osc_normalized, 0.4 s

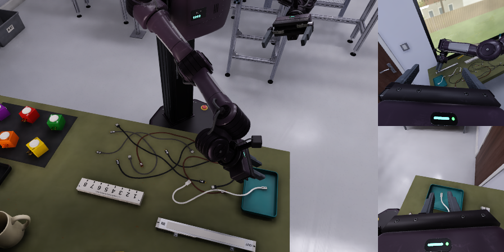R 699 -179 143, 33 63 -71, 88 -47 0, 32. L 453 81 337, 50 -86 -7, -81 -44 -39, 110. Camera 903 -545 822, -52 32 -79, 52 85 0

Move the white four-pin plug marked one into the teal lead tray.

[-0.003, -0.015, 0.002, 0.000, 0.000, 0.000, 0.42, 0.000, 0.000, 0.000, 0.000, 0.000, 0.000, -1.00]
